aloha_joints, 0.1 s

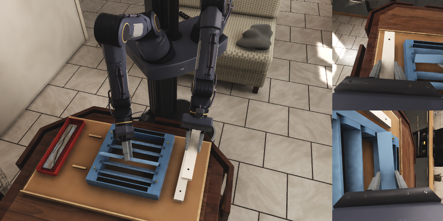R joints 34 49 -22 118 -27 -52 -75, 426 -490 835, 73 -29 -62, 49 -41 77, 39. L joints -50 80 -17 66 17 7 -15, 556 -281 897, 47 -46 -75, -70 -71 0, 35. Torso joints 575. Base. Camera 1010 -652 1749, -58 33 -74, 51 86 -2
[-0.875, 1.392, -0.301, 1.158, 0.294, 0.129, -0.262, 0.32, 0.594, 0.849, -0.382, 2.056, -0.469, -0.910, -1.310, 0.35, 0.575, 0.000, 0.000, 0.000]

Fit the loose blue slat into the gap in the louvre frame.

[-0.875, 1.392, -0.301, 1.159, 0.294, 0.129, -0.262, 0.23, 0.597, 0.866, -0.380, 2.035, -0.464, -0.906, -1.307, 0.00, 0.575, 0.000, 0.000, 0.000]
